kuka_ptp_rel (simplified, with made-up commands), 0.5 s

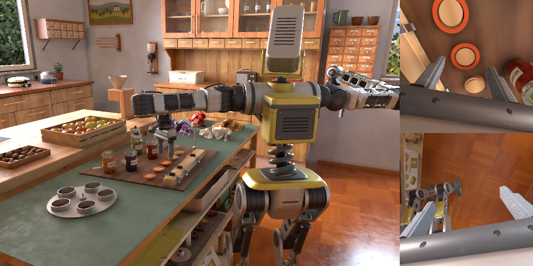R joints 9 87 10 128 -80 107 -140, 295 -360 228, 0 0 -100, 0 -100 0, 110. L joints 93 105 -110 123 80 -76 144, 261 444 69, 0 0 -100, 82 57 0, 72. Torso joints 405. Base. Camera -1090 438 555, 95 -11 -28, -11 -99 1

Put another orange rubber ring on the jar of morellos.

R: PTP_REL {A1 0.05, A2 0.37, A3 -0.25, A4 -0.04, A5 0.15, A6 -0.37, A7 -0.03}
L: PTP_REL {A1 -1.72, A2 -0.94, A3 -2.31, A4 -0.63, A5 -1.71, A6 3.69, A7 0.65}
